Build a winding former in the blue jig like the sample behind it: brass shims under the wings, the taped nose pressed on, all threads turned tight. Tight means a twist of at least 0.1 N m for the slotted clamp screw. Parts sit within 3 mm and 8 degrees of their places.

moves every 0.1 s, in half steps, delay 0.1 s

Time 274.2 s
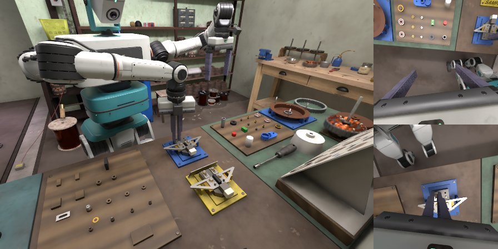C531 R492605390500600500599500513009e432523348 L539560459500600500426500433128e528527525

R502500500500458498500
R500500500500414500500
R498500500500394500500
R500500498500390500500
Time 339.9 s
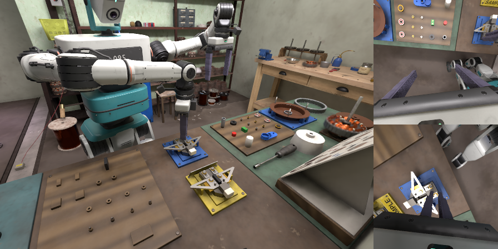C531 R500605394500600500503500600016e437529353 L539560459500600500426500433128e528527525

R500500500500390500500
R500500500500390500500
R500500500500390500500
R500500500500390500500
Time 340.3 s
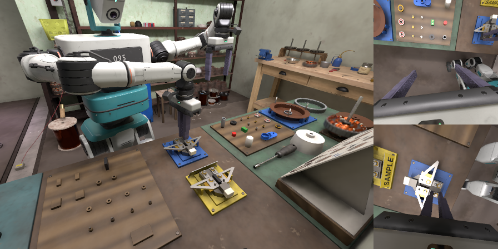C531 R500605394500600500428500569016e437531353 L539560459500600500426500433128e528527525

R500500500500390500500
R500500500500388500500
R500500500500388500500
R500500500500390500500
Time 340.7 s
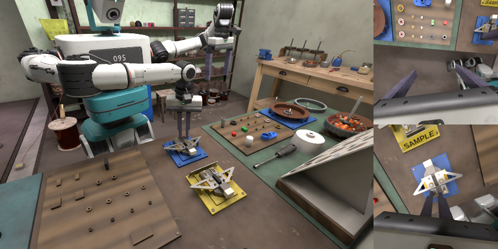C531 R500605394500600500400500492016e437532353 L539560459500600500426500433128e528527525

R500500500500390500500
R500500500500390500500
R500500500498390500500
R500500500498390500500
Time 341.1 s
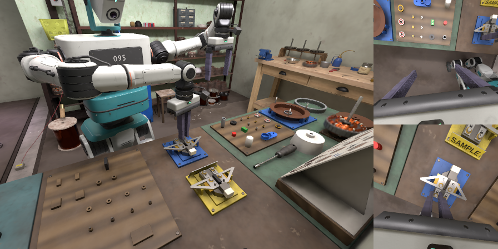C531 R500605394500600500439500421016e437534352 L539560459500600500426500433128e528527525

R500500500500396500500
R500500500500436500500
R500500500500478500500
hold
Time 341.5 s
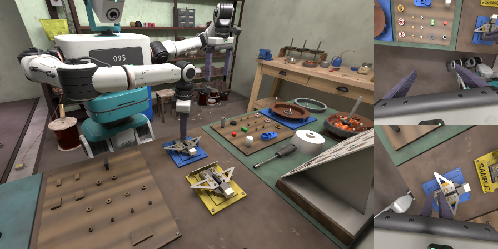C531 R500605394500600500494500400016e437534352 L539560459500600500426500433128e528527525

hold
R500500500500500500484
hold
hold
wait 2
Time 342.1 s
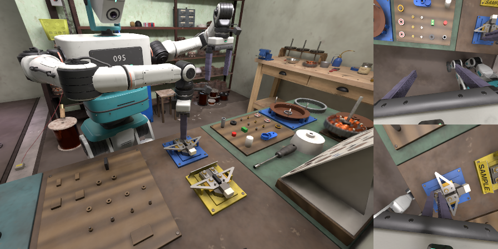C531 R500605394500600500494500400010e437534352 L539560459500600500426500433128e528527525

hold
R500500500500508500500
R500500500500548500500
R500500500500588500500
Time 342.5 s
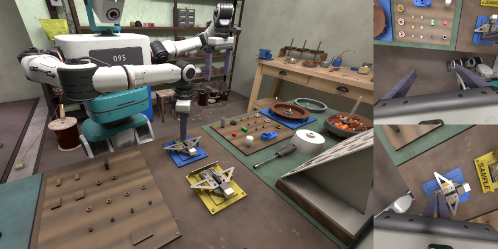C531 R500605394500600500487500401009e437534352 L539560459500600500426500433128e528527525

R500500500500606500500
R500500500500610500500
R500500500500610500500
R500500500500610500500
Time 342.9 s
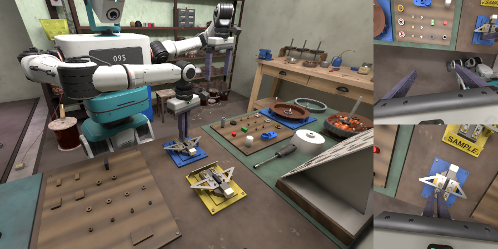C531 R500605394500600500420500440009e437534353 L539560459500600500426500433128e528527525

R500500500500610500500
R500500500500612500500e498490500
R500500500500612500500
R500500500500610500500
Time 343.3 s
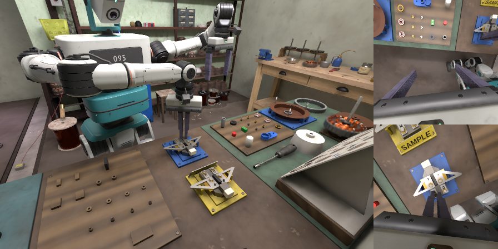C531 R500605394500600500402500519009e437532353 L539560459500600500426500433128e528527525

R500500500500610500500
R500500500500612500500
R500500500500612500500
R500500500500610500500
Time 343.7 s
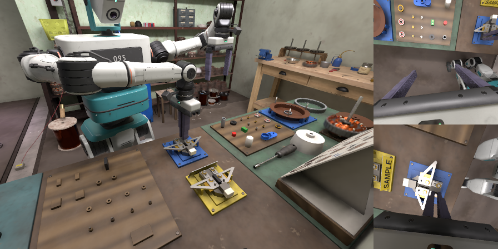C531 R500605394500600500449500586009e437531353 L539560459500600500426500433128e528527525

R500500500500610500500
R500500500500610500500
R500500500500610500500
R500500500500612500500
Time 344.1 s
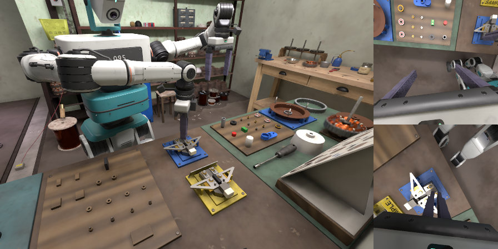C531 R500605394500600500529500596009e437530353 L539560459500600500426500433128e528527525

R500500500500612500500e500480504
R500500500500610500500
R500500500500610500500
R500500500500612500500
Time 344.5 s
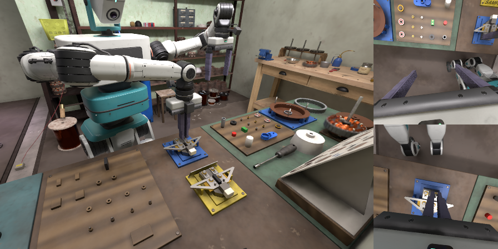C531 R500605394500600500590500543009e437526354 L539560459500600500426500433128e528527525

R500500500500612500500
R500500502500604500500
R500500502500566500500
R500500500500524502500
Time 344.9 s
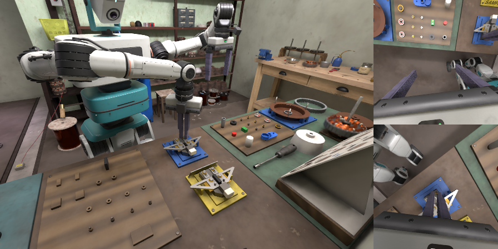C531 R500605394501600500595499468009e437524355 L539560459500600500426500433128e528527525

hold
hold
R500500500500500500510
R500500500500500500506
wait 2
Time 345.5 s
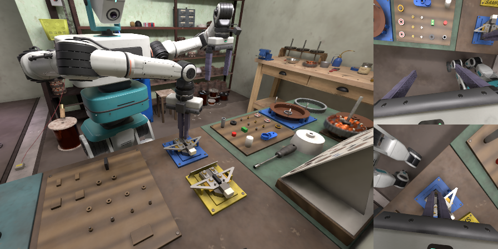C531 R500605394500600500593500464009e437523355 L539560459500600500426500433128e528527525

hold
hold
hold
hold
R500500500500454500500
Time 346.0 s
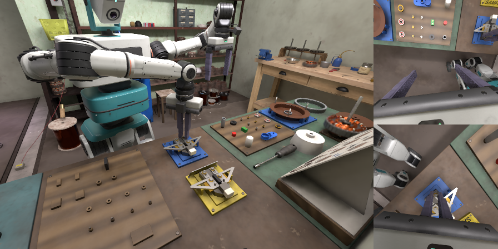C531 R500605394500600500593500464015e437524355 L539560459500600500426500433128e528527525

R500500500500408500500
R500500500500390500500
R500500500500390500500
R500500500500390500500
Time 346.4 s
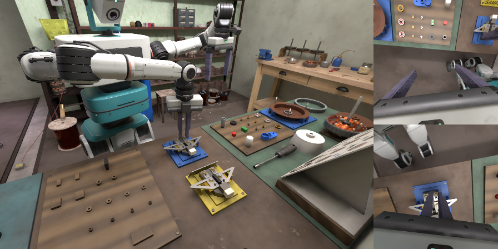C531 R500605394500600500596500528015e437525354 L539560459500600500426500433128e528527525

R500500500500390500500
R500500500500388500500
R500500500500388500500
R500500500500390500500
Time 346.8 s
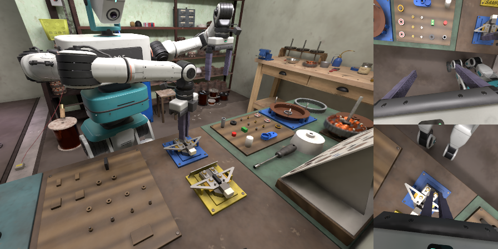C531 R500605394500600500543500590015e437528354 L539560459500600500426500433128e528527525

R500500500500398500500
R500500500500436500500
R500500498500478500500
hold
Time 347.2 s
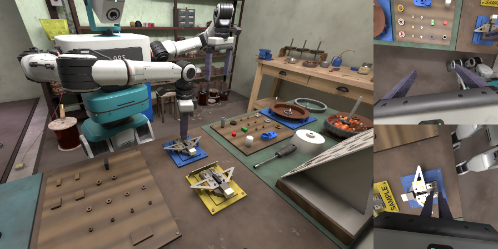C531 R500605394500600500485500599015e437530353 L539560459500600500426500433128e528527525

R500500500500500500485
hold
hold
hold
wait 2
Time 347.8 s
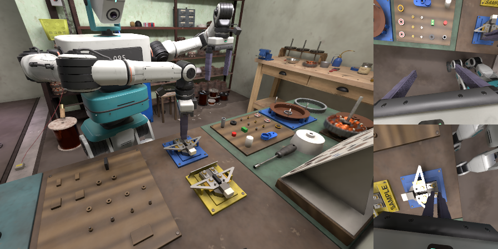C531 R500605394500600500485500599010e437530353 L539560459500600500426500433128e528527525

R500500500500508500500
R500500500500548500500
R500500500500588500500
R500500500500606500500
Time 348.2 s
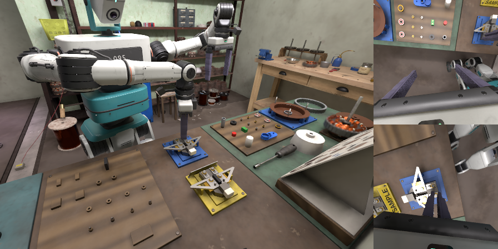C531 R500605394500600500500500600010e437529353 L539560459500600500426500433128e528527525

R500500500500610500500
R500500500500612500500
R500500500500612500500
R500500500500612500500
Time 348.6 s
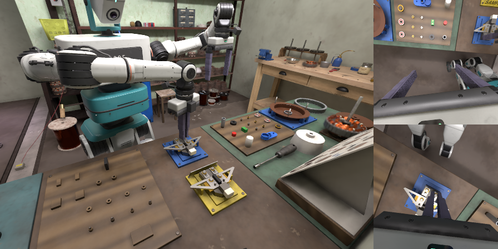C531 R500605394500600500573500569010e437528354 L539560459500600500426500433128e528527525

R500500500500612500500
R500500500500612500500
R500500500500604500500
R500500500500566500500
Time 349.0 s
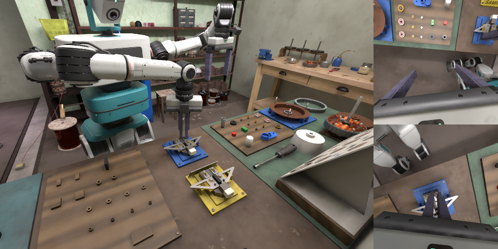C531 R500605394500600500600500492010e437525354 L539560459500600500426500433128e528527525

hold
R500500500500504500500
hold
hold
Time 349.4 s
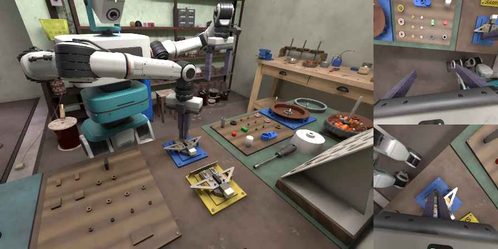C531 R500605394500600500593500463009e437524354 L539560459500600500426500433128e528527525

R500500500500500500510
R500500500500500500506
hold
hold
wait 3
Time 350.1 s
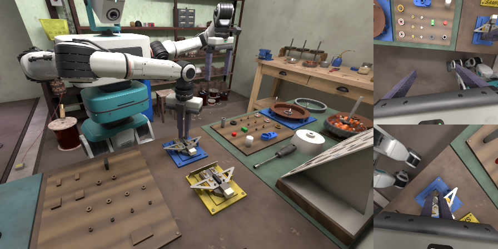C531 R500605394500600500593500463015e437524354 L539560459500600500426500433128e528527525

hold
R500496500
R500490500
R500484500
R498480500500498500505
R488476495500494500500
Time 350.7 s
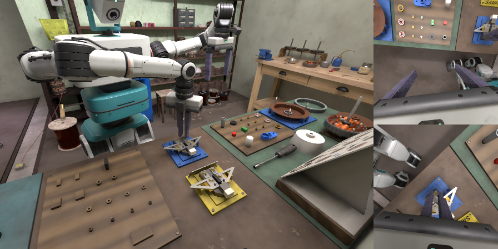C531 R500603394500600500593500463015e437523354 L539560459500600500426500433128e528527525

R475474488500488500500
R452474474500480500500
R429478464500476500500
R410486454500474502500
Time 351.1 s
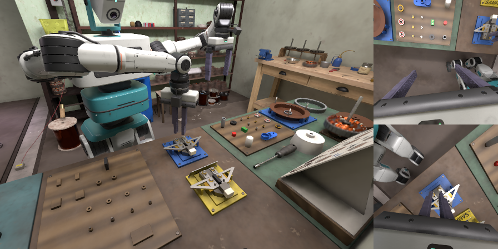C531 R494598391501600500596499472020e432520349 L539560459500600500426500433128e528527525

R400492449500474502500
R397494445500474502500
R395498444500472502500
R394502446500472502500
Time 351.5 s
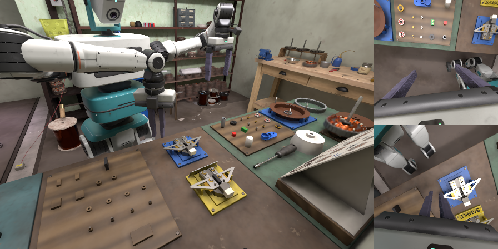C531 R473595380501600500600499492020e413517335 L539560459500600500426499433128e528527525

R394504446500474502500e389504460
R395508444500474502500e380508467
R396512447500472502500e380516477
R412518456500472504500
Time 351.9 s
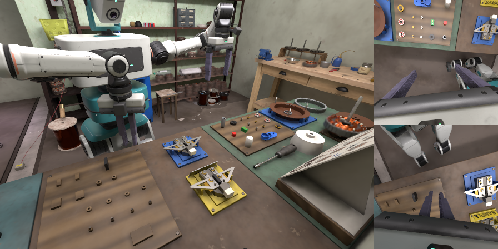C531 R450596369501600500599499512020e388519326 L539560459500600500426499433128e528527525

R431524464500474504500
R456526476500480502500
R475524488500486502500
R488518495500492502500
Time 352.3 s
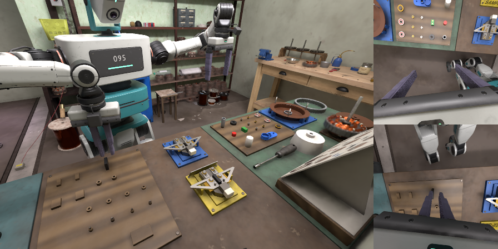C531 R435600361501600500595499531020e369524324 L539560459500600500426500433128e528527525

R498512498
hold
hold
hold
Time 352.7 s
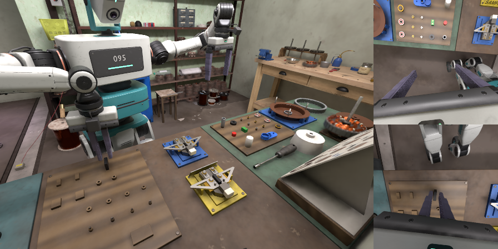C531 R433603360500600500594500534020e368525324 L539560459500600500426500433128e528527525

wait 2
R498504500500496500500
R496508498500492500500
R498510498500494500500
R500508500
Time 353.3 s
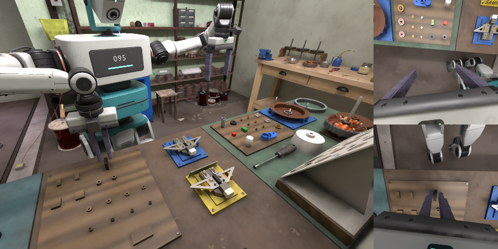C531 R433604360500600500593500538020e368526324 L539560459500600500426500433128e528527525

R500506500
R500504500
hold
R500502500
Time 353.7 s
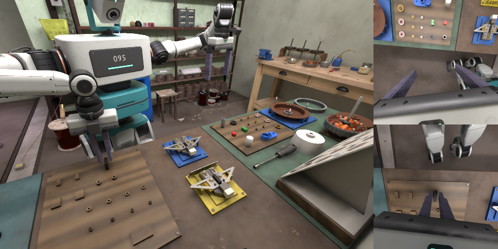C531 R433606360500600500593500538020e368527324 L539560459500600500426500433128e528527525

R500500500500500500480
hold
R500500500
hold
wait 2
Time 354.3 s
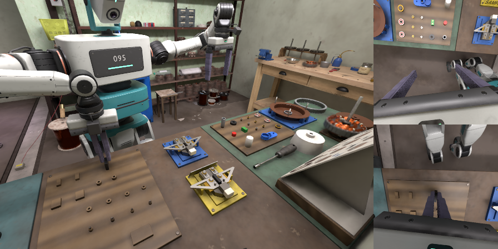C531 R433606360500600500593500538009e368527324 L539560459500600500426500433128e528527525

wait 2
R498490500
R498478500
R500464500
R504452500
